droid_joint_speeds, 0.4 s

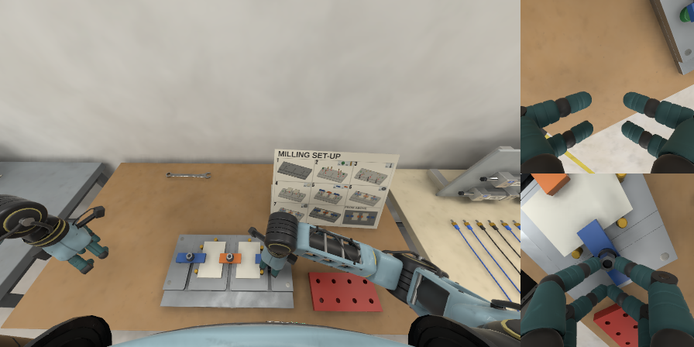R joints 26 26 -67 125 36 -108 112, 270 -44 85, -1 0 -100, 83 -56 -1, 11, tips 19 -13 130, 19 14 131, -19 5 128, -19 -6 128. L joints 82 115 -100 129 -99 74 -110, 273 450 162, 0 1 -100, -58 -82 -1, 29, tips 19 23 109, 19 -23 109, -19 -23 109, -19 23 109. Torso joints 823. Base. Head 0 50. Camera 129 2 669, 65 0 -76, 0 -100 0

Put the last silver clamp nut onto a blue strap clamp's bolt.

[-0.01, 0.01, -0.01, 0.02, -0.02, 0.01, 0.02, 1.00, 0.000, 0.000, 0.000, 0.000, 0.000, 0.000, 0.000, 0.000, 0.000, 0.000, 0.000, 0.000, 0.00, 0.00, 0.00, 0.00, 0.00, 0.00, 0.00, 0.74, 0.000, 0.000, 0.000, 0.000, 0.000, 0.000, 0.000, 0.000, 0.000, 0.000, 0.000, 0.000, 0.000, 0.000, 0.000, 0.000, 0.00, 0.00]
